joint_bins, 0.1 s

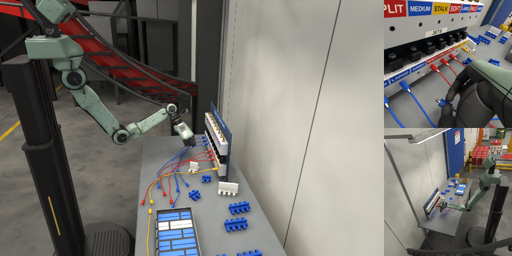R joints -18 22 90 -32 -95 89, 688 84 84, 26 17 -95, 30 -95 -9, 1, tips 23 40 130, 25 67 131, 8 54 75, -14 52 67. Torso joints 720. Base. Camera 387 -1327 885, 19 88 -43, 98 -21 1

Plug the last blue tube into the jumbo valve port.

128 117 141 136 136 109 1 128 128 128 128 128 128 128 128 128 128 128 128 128 128 128 128
